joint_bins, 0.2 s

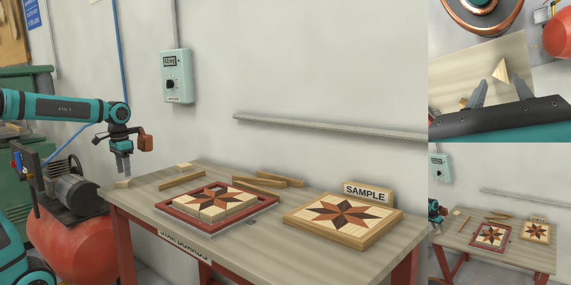R joints -27 -20 123 0 77 6, 404 173 915, 0 0 -100, -36 93 0, 54. Camera 397 -1138 1291, 26 94 -22, 96 -29 -7

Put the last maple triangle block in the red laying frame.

128 128 132 128 124 128 126
